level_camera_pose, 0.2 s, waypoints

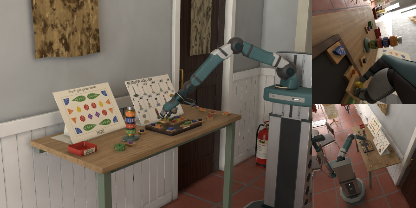R 52 598 2224, -32 85 43, -77 3 -64, 7, tips 15 30 124, 15 61 126, 7 44 69. Base. Camera 674, 0 23 97, 100 0 0
R513649806468585543423503436007t500500500i500500500m500500500 B500500500

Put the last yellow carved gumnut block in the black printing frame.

R513650808468585543423504436000t501504499i501496499
